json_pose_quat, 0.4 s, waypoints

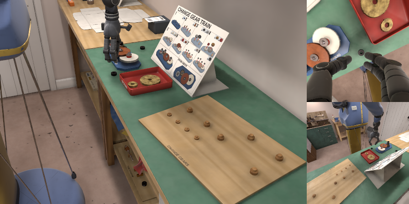R 508 63 955, -1 1 -100, -45 -89 -1, 35, tips 0 -29 177, 15 28 178, -15 28 178. Base. Camera 317 -1288 1571, 23 81 -54, 96 -27 1
{"arm": {"position": [0.508, 0.063, 0.955], "rotation": [0.006, -0.973, 0.230, 0.005], "gripper": 0.035, "thumb": [0.000, -0.029, 0.177], "index": [0.015, 0.028, 0.178], "middle": [-0.015, 0.028, 0.178]}, "base": [0.000, 0.000, 0.000]}

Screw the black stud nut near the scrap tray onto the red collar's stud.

{"arm": {"position": [0.498, 0.055, 0.902], "rotation": [0.006, -0.984, 0.177, 0.006], "gripper": 0.034, "thumb": [0.000, -0.030, 0.177], "middle": [-0.015, 0.029, 0.178]}, "base": [0.000, 0.000, -0.001]}
